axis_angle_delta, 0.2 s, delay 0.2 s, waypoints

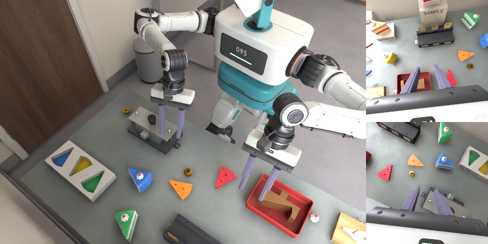R 521 8 128, 27 11 -96, 48 -88 3, 48. L 508 332 151, 40 8 -91, 20 -98 0, 47. Camera 833 434 832, -41 -47 -78, -72 70 -5

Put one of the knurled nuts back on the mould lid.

right position: 1.5 8.1 -4.4; rotation: -0.15 0.43 0.89 12.1
left position: 0.0 0.0 0.0; rotation: 0.57 0.07 -0.82 0.4
